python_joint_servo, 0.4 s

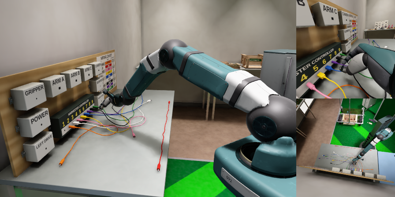R joints 79 62 71 -19 56, 246 -793 111, 60 -49 -63, -52 -84 16, 1, tips 15 35 124, 16 57 125, 6 44 74. Torso joints 635. Base. Camera 520 232 491, -46 -83 -31, -87 49 -1
arm.servo_j([1.385, 1.080, 1.238, -0.335, 0.983])
arm.gripper.move(0.001)
arm.move_thumb(0.015, 0.035, 0.124)
arm.move_index(0.016, 0.057, 0.125)
arm.move_middle(0.006, 0.044, 0.074)
torso.move(0.635)
base.move(0.000, 0.000, 0.000)

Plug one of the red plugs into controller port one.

arm.servo_j([1.400, 0.987, 1.317, -0.277, 0.677])
arm.gripper.move(0.000)
arm.move_thumb(0.015, 0.040, 0.125)
arm.move_index(0.017, 0.051, 0.126)
